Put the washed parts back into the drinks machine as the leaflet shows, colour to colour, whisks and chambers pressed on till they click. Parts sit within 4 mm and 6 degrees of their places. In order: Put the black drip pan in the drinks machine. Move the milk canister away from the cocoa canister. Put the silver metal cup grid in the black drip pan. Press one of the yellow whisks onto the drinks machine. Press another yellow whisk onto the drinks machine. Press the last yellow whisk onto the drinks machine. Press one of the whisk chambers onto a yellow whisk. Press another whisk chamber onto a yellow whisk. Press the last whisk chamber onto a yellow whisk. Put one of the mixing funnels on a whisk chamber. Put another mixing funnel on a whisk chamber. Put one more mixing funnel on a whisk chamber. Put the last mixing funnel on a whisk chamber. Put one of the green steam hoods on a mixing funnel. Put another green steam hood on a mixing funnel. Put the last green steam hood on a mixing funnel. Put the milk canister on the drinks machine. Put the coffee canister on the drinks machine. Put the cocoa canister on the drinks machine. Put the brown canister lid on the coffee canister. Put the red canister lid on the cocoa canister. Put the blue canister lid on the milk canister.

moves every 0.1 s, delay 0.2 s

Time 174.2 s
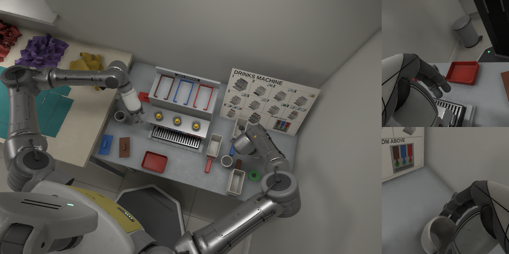C571 R578792320501600501600499499051t513517634i526584635m507584635r489545562e564679261 L435768358500600500452500588057t513486634i526413635m507413635r489456571e344699360

R453474516499495501500t501515498r500502499
R453474516499495500500t501515498m499493499
R454473516500495500500t501515498
R454472516500495500500t501515498
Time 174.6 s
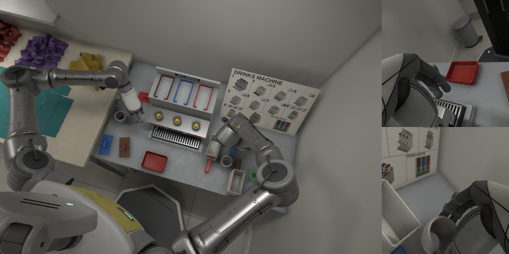C571 R559781327500600500600500506051t513517634i526584635m507584635r489547560e560672267 L435768358500600500452500588057t513486634i526413635m507413635r489456571e344699360

R455472515500495501500t501515498
R455473515500495501500t501515498
R455472515500495501500t501515498
R455471515500495500500t501515498i499492500
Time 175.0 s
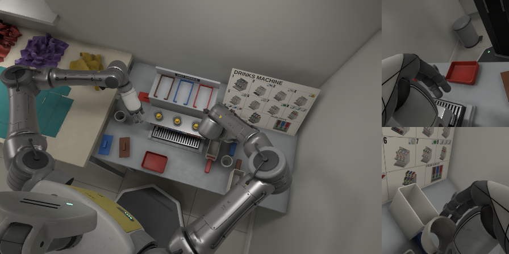C571 R540770334500600501599500513051t513517634i526584635m507584635r489547560e553665275 L435768358500600500452500588057t513486634i526413635m507413635r489456571e344699360

R455471515500495500500t501515498
R456472514500496500500t501515498
R458474514500496500500t501515498
R462478512500497500500t501515498
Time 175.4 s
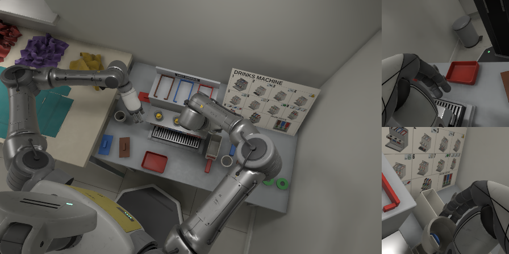C571 R522759340500600501598499520051t513517634i526584636m507584635r489547560e544659282 L435768358501600500452500588057t513486634i526413635m507413635r489456571e344699360

R469487510500498501500t500515498
R477496507500498501500t500515498
R487505503t500515498m500493499
R495510500t500515498
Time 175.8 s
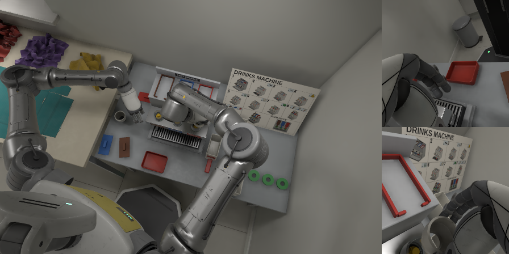C571 R508753345500600500597500523051t513517634i526584636m507584635r489547560e536657288 L435768358501600500452500588057t513486634i526413635m507413635r489456571e344699360

R500508499t500515498
Rt500515498
Rt500515498
Rt500515498
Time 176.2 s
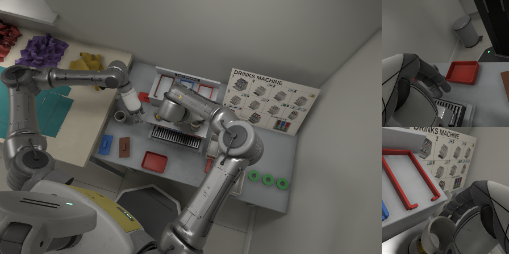C571 R507756346500600500597500524051t513517634i526584636m507584636r489547560e535659289 L435768358501600500452500588057t513486634i526413635m507413635r489456571e344699360

R500500498t500515498
R500503498t500515498
R500507498501500500500t500515498e498505502
R501507498t500515498e496503503
R501506498t500515498i498492499e498504502
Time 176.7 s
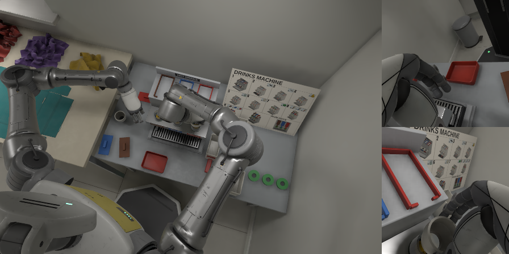C571 R507757346500600500597500524051t513517634i526584636m507584636r489547560e535659289 L435768358501600500452500588057t513486634i526413635m507413635r489456571e344699360

R500504499t500515498
R500505499t500515498
R500505499t500515498
R500505498t500515498
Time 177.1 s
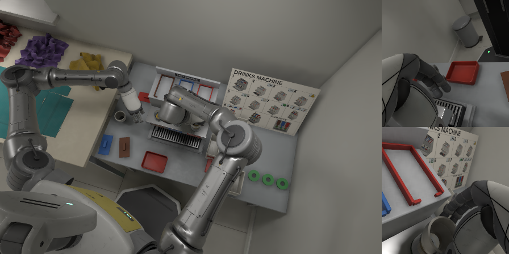C571 R507760346500600501597500524051t513517634i525584636m507584636r489547560e534661290 L435768358501600500452500588057t513486634i526413635m507413635r489456571e344699360

R500503498t500515498
Rt500515498
Rt500515498
Rt499515498
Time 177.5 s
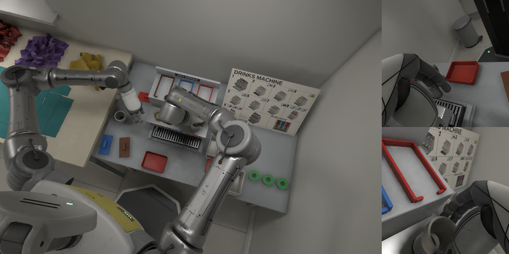C571 R507762345500600501597500524051t513517634i525584636m507584636r489547560e534662290 L435768358501600500452500588057t513486634i526413635m507413635r489456571e344699360

Rt500511498i500494499m500495499 L500500499t500501500i500498500m500498500
Rt500504500i500498500m500498500 L494504501500501500500t499505500i500495500m500494500
Rt500499500i500501500m500501500 L486509505500503500500t499507500i500492500m500492500
L477516509500505500500i500494500e494500497
Ri500501500m500501500 L470521511500507501500
Rt500499500i500501500m500501500 L464526514500509501500
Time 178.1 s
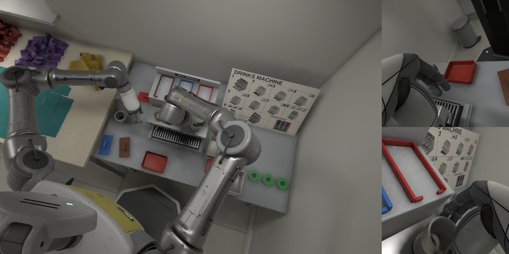C571 R507762346500600501597500524053t513515634i525585636m507585636r489547560e534662290 L431771359501600500455500589068t512491634i526406635m507407635r489456571e342700359

Rt500497500i500503500m500503500 L461528515500511500500
Rt499493500i500506500m500507500r500499503 L461528515500511500500
R500498499t499495500m500506500r500497507 L464526514500511501500
R500491498m500503500r500497507 L470524512501509501500
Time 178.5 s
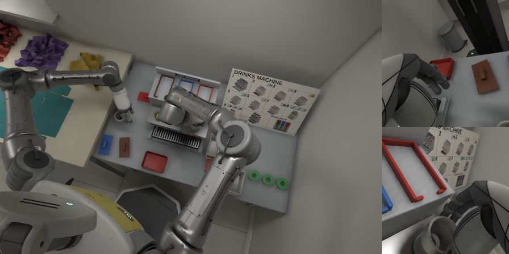C571 R507762346500600501597500524058t512513634i526588636m507588636r489547560e534662291 L416782366501600499467501594072t512493634i526405635m507405635r489456571e337702356

R500483498r500498507 L478522508501506501500
R500474498 L487518504501503501500
R503470496r500500503 L495514501
R514483487500499500500t500501500 L499508499
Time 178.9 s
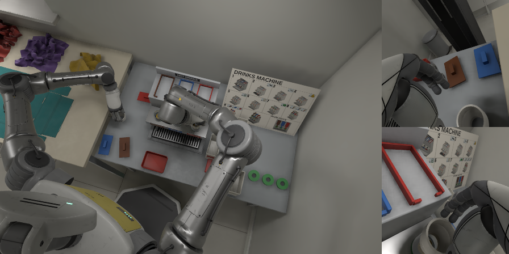C571 R507757345500600501597500524066t512509634i526592636m507592636r489543569e534658289 L405792371500600499477501597072t512493634i526405635m507405635r489456571e337705355

R526502477500498500500
R535514469500497500500
R539515465499497500500 L501498499500501500500
R539515464499497500500
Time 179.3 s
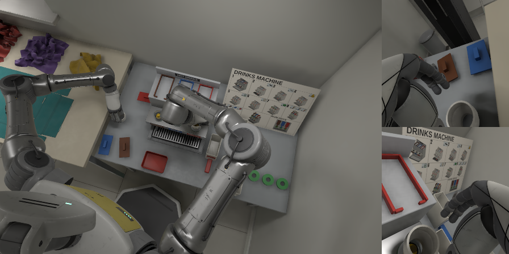C571 R512752341500600501597499525066t512510634i526592636m507592636r489544571e539654285 L404796371500600500478500598072t512493634i526405635m507405635r489456571e337707355

R538515465499497500500
R538514465500496500500
R538514465500496500500
R537513466500497500500
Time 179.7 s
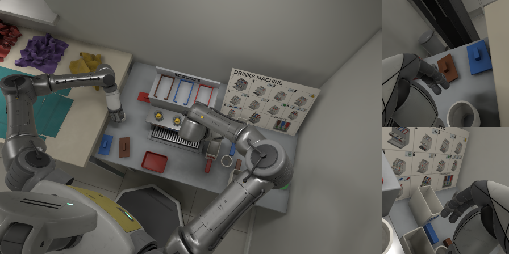C571 R528759327500600501595500530066t512510634i526592636m507592636r489544571e552655273 L404795371500600500479500598072t512493634i526405635m507405635r489456571e338707355

R534512469499498500500
R528510474499498500500e514501477
R523508479
R517505485500499499500 L500499499
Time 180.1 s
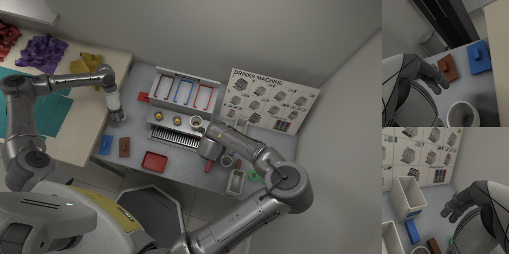C571 R544765313499600500594500535066t512510634i526592636m507592636r489544571e564655257 L404795371500600500479500598072t512493634i526405635m507405635r489456571e338707355

R512504488
R506502493
hold
hold
